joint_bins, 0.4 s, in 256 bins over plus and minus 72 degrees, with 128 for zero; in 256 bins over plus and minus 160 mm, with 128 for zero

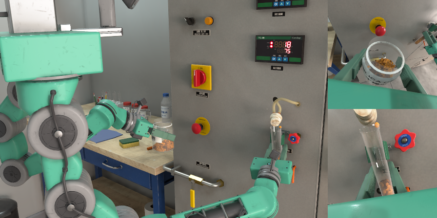R joints 10 2 26 68 128 -53 -92, 670 -189 247, 76 53 36, 56 -83 5, 31. L joints -33 -43 39 132 -5 -79 46, 414 89 255, 90 -8 -43, -9 -100 0, 79. Torso joints 343. Base. Camera -107 -959 649, 42 87 -25, 89 -45 -4

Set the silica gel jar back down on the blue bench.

120 115 134 140 112 162 120 0 128 128 128 128 128 128 128 178 128 128 128 128
